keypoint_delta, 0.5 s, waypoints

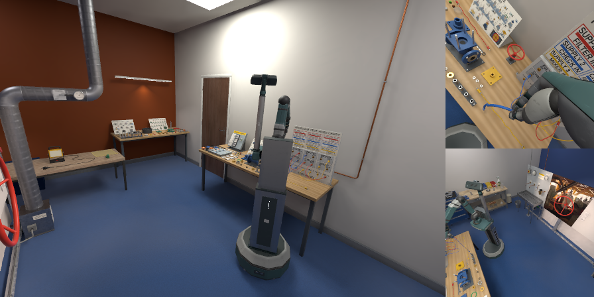R 690 446 2023, -25 93 -26, 55 36 76, 0, tips 15 40 125, 17 55 127, 7 45 63. Base. Camera 1711, 2 28 96, 100 -5 0

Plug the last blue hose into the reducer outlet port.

R500515500500500500500500500t501512496i502486495m500500500 B500500500
